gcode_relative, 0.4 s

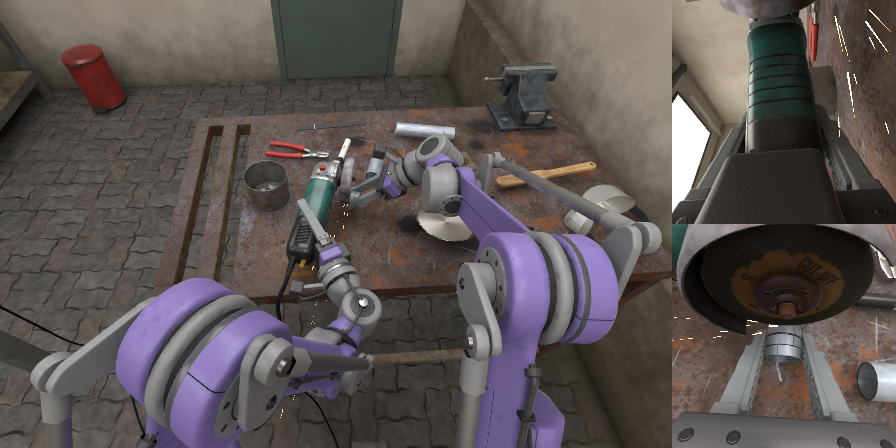R 585 -83 20, 22 67 -71, 94 -34 -2, 36. L 485 32 87, 92 39 1, 0 3 -100, 59. Camera 32 -5 665, 59 -4 -80, -7 -100 0

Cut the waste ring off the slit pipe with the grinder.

T1 G91 G1 X0.3 Y-0.1 Z-0.7 A0.0 B0.0 C0.0 S1.1
T2 G91 G1 X-1.1 Y0.2 Z-0.3 A0.0 B0.0 C0.0 S50.3
